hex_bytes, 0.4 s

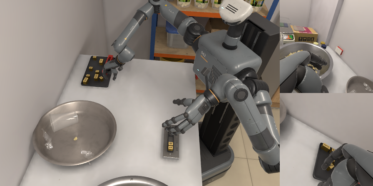R -170 1016 1075, -3 100 -4, -94 -1 35, 16, tips 16 23 124, 25 69 125, 6 44 75, -13 40 67. L 124 692 540, -72 62 30, 35 -6 94, 96, tips 17 13 122, 29 -106 123, 6 -107 125, -18 -107 121. Base. Camera 1109, 1 73 68, 100 -1 0

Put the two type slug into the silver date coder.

59FBD88037F27987D9D34800800800800800800800800800800800800800800800800800800000800800800800800800800800800800800800800800800
